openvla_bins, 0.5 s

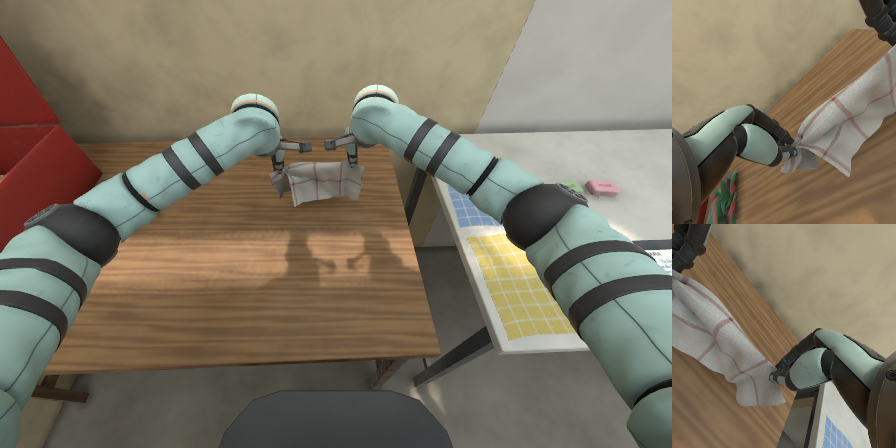R 37 -151 650, -1 60 80, -15 -79 59, 0, tips 14 32 105, 14 45 104, 3 39 105. L -131 -131 635, 0 60 80, 15 79 -59, 0, tips 13 -35 104, 17 -46 105, 3 -41 105. Base. Head 0 46. Camera 1375, 0 -61 -79

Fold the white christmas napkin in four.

130 180 87 134 132 134 0 128 128 128 128 128 128 128 128 128 129 176 90 133 131 133 0 128 128 128 128 128 128 128 128 128 128 128 128 128 128
